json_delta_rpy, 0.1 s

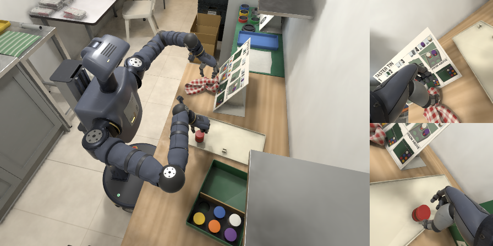R 450 31 97, 0 0 -100, 92 38 0, 34, tips 15 13 124, 15 81 126, 6 43 74, -10 40 66, -21 39 59. L 450 330 205, 0 0 -100, -100 0 0, 40, tips 15 -19 124, 21 -74 125, 4 -75 125, -12 -75 122, -28 -77 109. Base. Camera 470 -594 1002, -10 58 -81, 99 16 0

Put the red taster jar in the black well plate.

{"right": {"position": {"x": 0.2, "y": 0.0, "z": -8.5}, "grip": 0.40}}
